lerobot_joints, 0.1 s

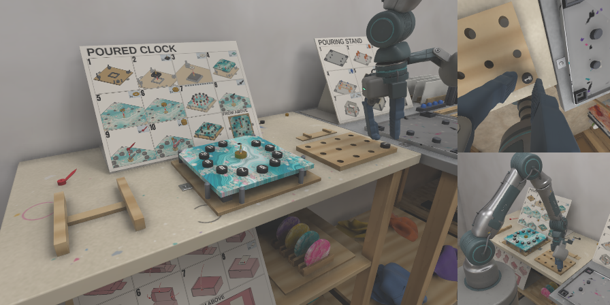R joints 35 35 123 -23 29 -136, 350 -282 39, -18 -11 -98, -83 -51 21, 31. Torso joints 212. Base. Camera 253 497 280, 57 -72 -39, -79 -62 -2
{"j1.pos": 35.1, "j2.pos": 35.1, "j3.pos": 123.0, "j4.pos": -23.1, "j5.pos": 28.6, "j6.pos": -135.8, "grip.pos": 35, "t1.pos": 212.4, "forward.pos": 0.0, "left.pos": 0.0, "turn_left.pos": 0.0}

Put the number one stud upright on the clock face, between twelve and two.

{"j1.pos": 35.5, "j2.pos": 36.8, "j3.pos": 122.7, "j4.pos": -24.2, "j5.pos": 27.4, "j6.pos": -134.9, "grip.pos": 30, "t1.pos": 212.4, "forward.pos": -0.1, "left.pos": -0.2, "turn_left.pos": 0.0}
